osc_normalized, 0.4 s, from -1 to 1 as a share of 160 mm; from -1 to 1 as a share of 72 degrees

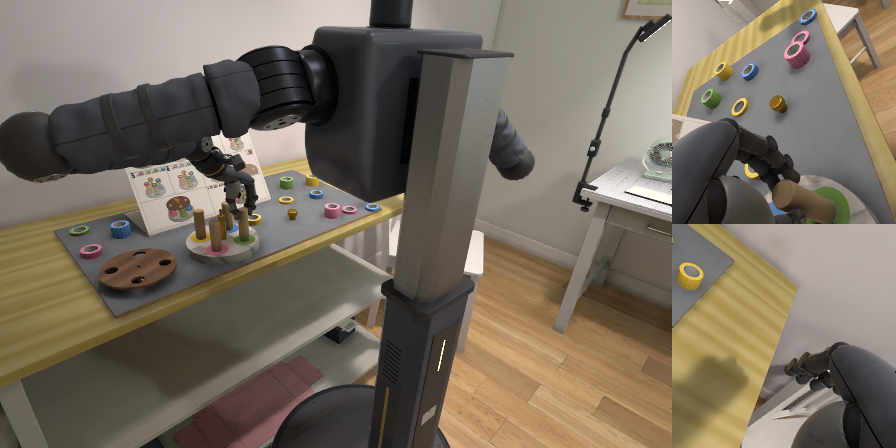R 354 -480 211, 0 0 -100, 100 0 0, 96, tips 15 -12 123, 21 106 124, 4 106 125, -13 107 122, -28 104 102. L 347 149 111, 0 -2 -100, -32 95 -1, 18, tips 15 -31 124, 24 -64 125, 6 -63 125, -10 -43 56, -22 -42 51. Base. Camera -491 569 550, 67 -59 -45, -64 -77 4

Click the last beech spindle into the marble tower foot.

[0.000, 0.000, 0.000, 0.000, 0.000, 0.000, -1.00, 0.000, 0.000, 0.000, 0.000, 0.000, 0.000, 0.000, 0.000, 0.000, 0.000, 0.000, 0.000, 0.000, 0.000, 0.000, 0.001, 0.001, -0.046, 0.000, 0.000, 0.000, 0.93, 0.000, 0.000, 0.000, 0.000, 0.000, 0.000, 0.000, 0.000, 0.000, 0.000, 0.000, 0.000, 0.000, 0.000, 0.000, 0.000, 0.000, 0.000]
